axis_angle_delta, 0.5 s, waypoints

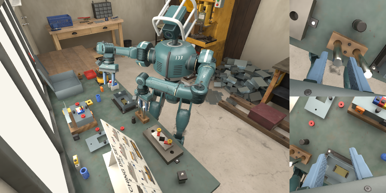R 387 -301 256, 31 6 -95, 16 -99 -1, 44. L 372 -68 124, -1 0 -100, -32 -95 0, 38. Base. Camera 1040 282 788, -71 -36 -61, -44 90 -3

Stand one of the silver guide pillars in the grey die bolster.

left position: -0.1 0.0 -2.1; rotation: -0.67 -0.73 -0.13 0.1
base: 0.0 0.0 0.0
